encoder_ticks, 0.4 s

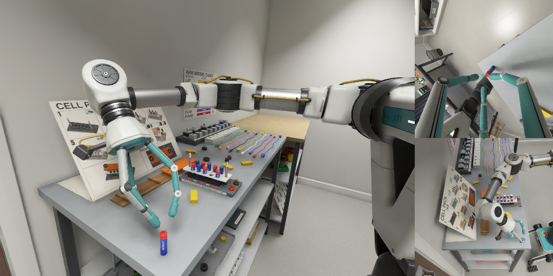R joints 99 6 -94 63 -54 98 -46, 462 143 81, -55 15 -82, 17 -94 -28, 29, tips 0 -20 200, 18 10 199, -18 11 200. Torso joints 257. Base. Camera 278 393 325, 35 -90 -27, -93 -37 5
3171,2116,973,2765,1438,3160,1520,29,0,-20,200,18,10,199,-18,11,200,257,0,0,2048

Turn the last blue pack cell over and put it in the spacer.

3154,2118,969,2765,1431,3146,1509,29,0,-20,199,18,10,199,-18,11,200,257,0,0,2048
